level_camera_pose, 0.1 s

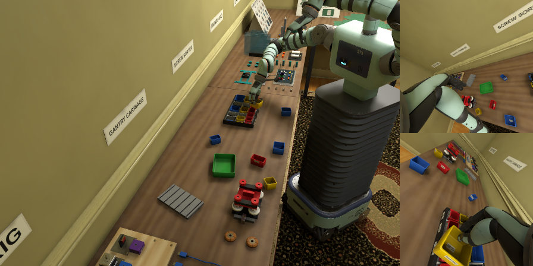R 258 882 1463, 0 100 0, -73 0 -68, 0, tips 12 34 105, 19 44 106, 5 45 105. L 356 471 1224, 1 100 0, 89 0 45, 81, tips 13 10 103, 18 -89 104, 3 -90 105. Base. Camera 985, -3 59 81, 100 4 0
R564720616500600500427500432000t500500500i500500500m500500500 L589618556501600500589500545081t500500500i500500500m500500500 B500500500

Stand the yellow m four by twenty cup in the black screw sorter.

R560721622500600500409500458000t502512496i499494498m500495498
